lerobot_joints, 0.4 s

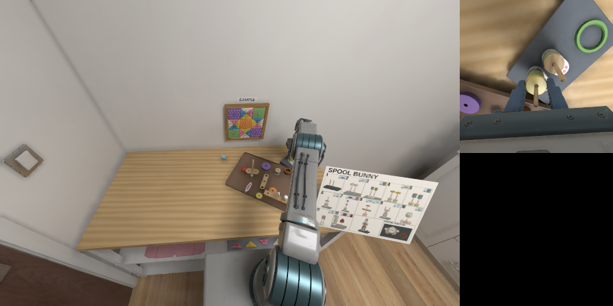R joints 22 71 -6 45 6 64 -21, 696 -295 841, -1 0 -100, -11 -99 0, 34. Torso joints 548. Base. Camera 5 145 1563, 71 -5 -70, -7 -100 0
{"j1.pos": 22.4, "j2.pos": 71.4, "j3.pos": -6.4, "j4.pos": 44.9, "j5.pos": 6.5, "j6.pos": 64.4, "j7.pos": -20.8, "grip.pos": 31, "t1.pos": 547.8, "forward.pos": 0.0, "left.pos": 0.0, "turn_left.pos": 0.0}

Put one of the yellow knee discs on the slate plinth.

{"j1.pos": 22.4, "j2.pos": 71.5, "j3.pos": -6.4, "j4.pos": 44.8, "j5.pos": 6.5, "j6.pos": 64.3, "j7.pos": -20.8, "grip.pos": 41, "t1.pos": 547.7, "forward.pos": 0.0, "left.pos": 0.0, "turn_left.pos": 0.0}
